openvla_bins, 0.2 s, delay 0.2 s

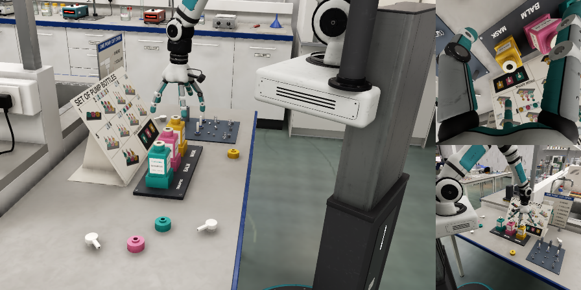R -139 -133 1365, -8 91 41, -100 -8 -1, 158, tips 0 -87 146, 109 -35 133, 52 72 147, -52 71 147, -113 -37 129. Base. Camera 633, 4 -91 -42

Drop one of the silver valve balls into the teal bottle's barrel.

135 125 136 126 161 143 210 128 131 128 128 128 128 125 124 128 131 124 128 128 128 128 128 128 128
